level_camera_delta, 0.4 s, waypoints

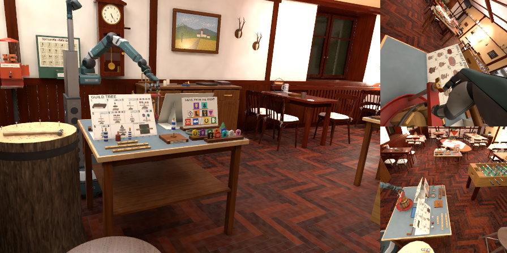R -285 284 2285, -4 99 -11, 97 1 -25, 24, tips 15 22 125, 15 78 125, 7 43 74. Base. Camera 1311, 1 25 97, 100 -5 0

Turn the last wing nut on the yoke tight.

R502500533500495500497t500499500i500494500m500500500 B500500500
